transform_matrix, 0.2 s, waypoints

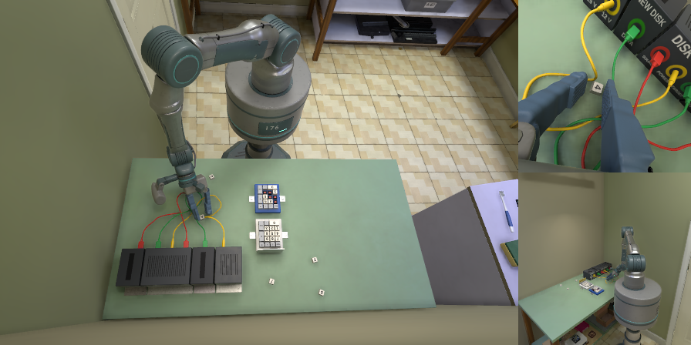R 437 -374 23, 71 5 -70, 24 -96 17, 28. Base. Camera 762 -290 1039, -40 16 -90, 25 97 6
matrix: 0.659 0.237 0.714 0.437 0.286 -0.957 0.054 -0.374 0.696 0.169 -0.698 0.023; gripper: 0.028
base: 0.000 0.000 0.000

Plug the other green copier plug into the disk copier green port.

matrix: 0.660 0.236 0.713 0.445 0.286 -0.957 0.052 -0.371 0.695 0.170 -0.699 0.021
